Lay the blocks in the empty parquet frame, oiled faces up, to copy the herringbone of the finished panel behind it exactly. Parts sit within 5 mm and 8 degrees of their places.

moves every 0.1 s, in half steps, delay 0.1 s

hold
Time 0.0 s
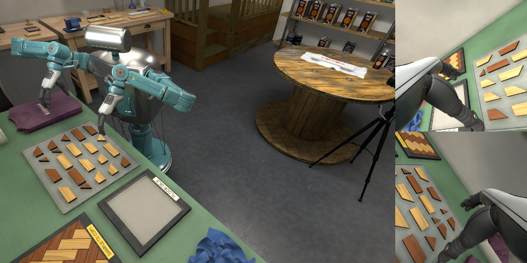C541 R340653469500600500463500407096t515488623i523605624m506606625e284617524 L413655432500600500538500593096t515512623i521394624m504394625e489636456

hold
Ri501500500
Ri502500500m501500500
Rm502500500
Rm502500500
hold
Ri501500500
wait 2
R500496500 L500496500
R501488502e500502497 L501488502e496498501
R501478502e501498494 L501478502e494494499
R501468502e503488498 L500468503e494484502
R501460502498500501500e506478501 L500460503e494474505
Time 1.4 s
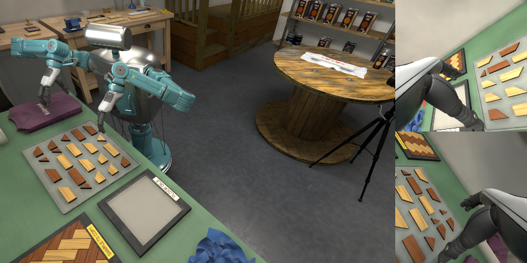C541 R340649469500600500463500407096t515488623i524605624m506606625e284616524 L413652432500600500537500593096t515512623i521394624m504394625e489636456

R501452502e508470504 L501452502498500501500e493464508
R501448502e508472504 L501448502e492466506
R500452500e507474502 L500452500e491468504
R500458500e506472505 L499458498e492466506
R500462500e506472505 L500462500e495468506
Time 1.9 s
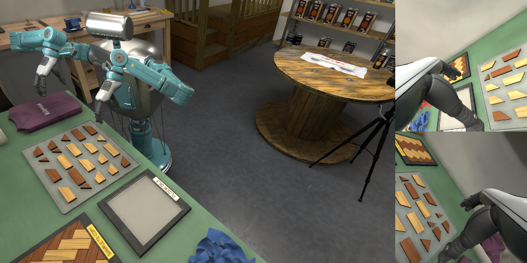C541 R340636469500600499463499407096t515488623i524605624m506606625e286609524 L413639432499600499537501593096t515512623i521394624m504394625e487627457

R500468500e505476504 L500468500e498472507
R499464498e505472506 L500464500e496468508
R500458500e506466508 L500458500e496462508
R501462502e506470505 L500462500e495466506
R500466500e505474504 L500466500e495470506
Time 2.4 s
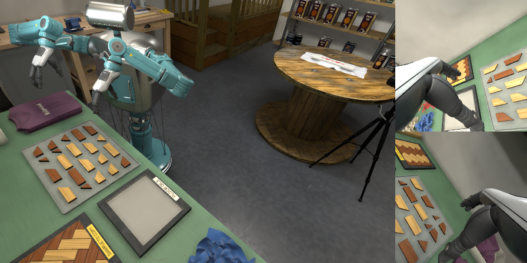C541 R340626470500600499463499407096t515488623i524605624m506606625e288601526 L413628433499600499537501593096t515512623i521394624m504394625e486618459

R499462498e506468505 L500462500e495466506
R500462500e506470505 L500462500e496464508
R500462500e505470504 L500462500e495464506
R499462498e506468505 L499462498e496464508
R500458500e506466505 L500458500e495462506
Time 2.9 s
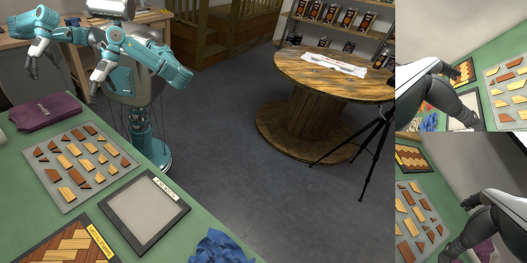C541 R340616469500600499463499407096t515488623i524605624m506606625e290594527 L413618433499600499537501593096t515512623i521394624m504394625e485610461

R500462500e505470504 L500462500e496466505
R500468500e504474502 L500468500e495472504
R499470498e504476502 L499470498e496472505
R499460498e506470501 L499462498e494466505
R500456500e507468502 L502456499e492462506
